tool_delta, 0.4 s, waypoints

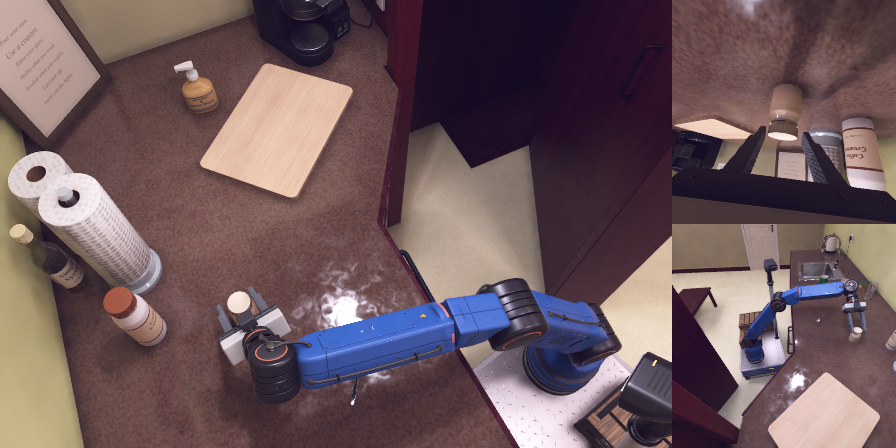R -275 1130 437, -43 58 70, -85 1 -53, 66. Camera 2155, -5 87 48, 100 5 0

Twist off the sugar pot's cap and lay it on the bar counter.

R497497501494500496500
